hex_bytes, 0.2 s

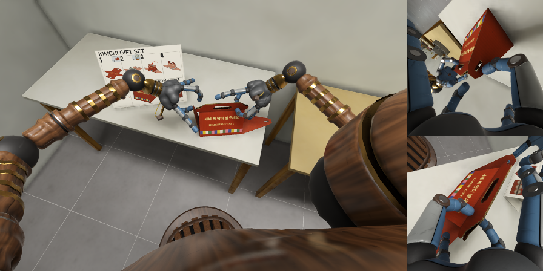R 147 690 537, -69 72 -5, -7 0 100, 12, tips 0 -17 159, 123 0 173, 0 14 158, -124 0 173. L -31 660 538, 82 57 6, -57 82 -5, 48, tips 0 34 163, 144 0 159, 0 -33 163, -145 0 159. Base. Camera 1621, 0 87 49, 100 0 0

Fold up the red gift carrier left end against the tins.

7F880080C800800800FFF80081C7FE7C4800820800800800820800814800800800800800800C1A800800800800800800800800800800800800800800800
